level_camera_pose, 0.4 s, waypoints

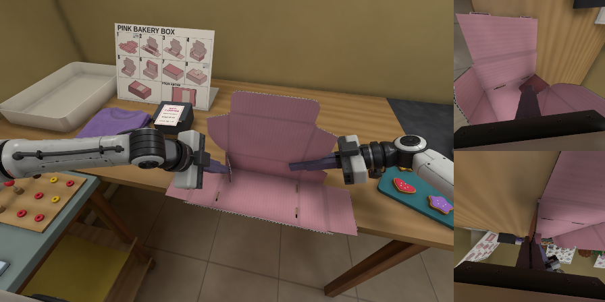R 192 462 387, -88 43 21, -23 -1 -97, 3. L -11 472 378, 52 75 41, 3 -49 87, 0. Base. Head 13 46. Camera 1375, 0 72 69, 100 0 0
R548616347412543521477499403003 L497618344552575541503451587000 B500500500 E500500

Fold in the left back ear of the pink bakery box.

R548616347413544522476500403000 L508618348552575540503451587000
